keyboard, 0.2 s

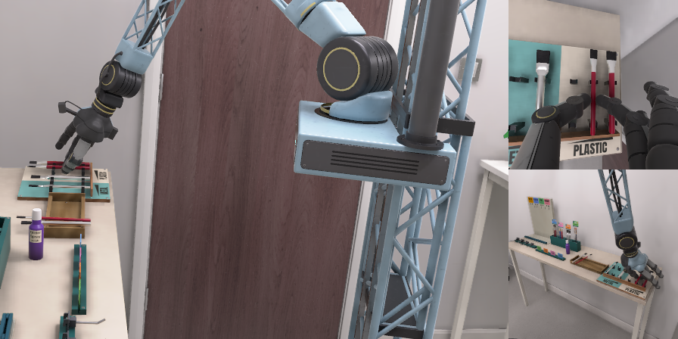R -439 565 1833, -47 88 6, -19 -17 97, 7, tips 0 -16 175, 30 96 176, 0 14 178, -30 94 177. Camera 1310, 3 28 96, 99 -11 0

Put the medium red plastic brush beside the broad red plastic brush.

> r1 s1 z4 thumb 0 -2 0 middle 0 1 0
